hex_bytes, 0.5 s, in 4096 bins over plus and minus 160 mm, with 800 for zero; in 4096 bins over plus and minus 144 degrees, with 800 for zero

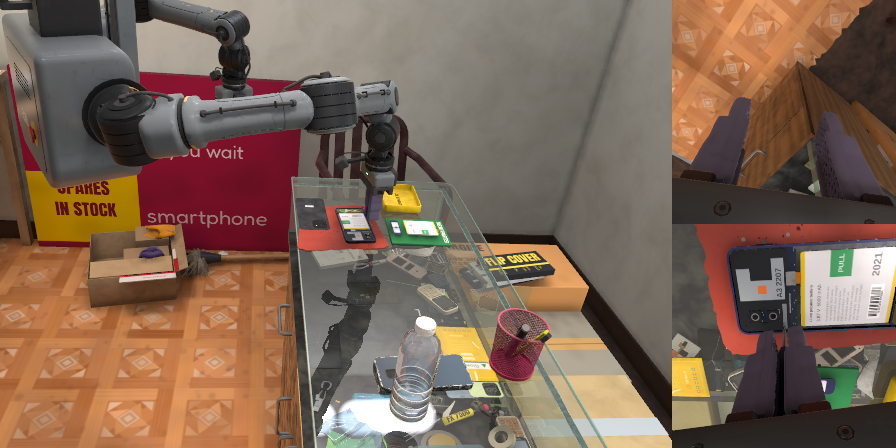R 152 702 1282, 0 100 -1, -30 1 95, 9. L -235 662 1649, 0 100 0, 83 0 56, 50. Base. Camera 1723, 5 50 87, 100 -9 0

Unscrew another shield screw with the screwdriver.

7FE7FD82A7FF80071EFFF800800800800800800771800800800
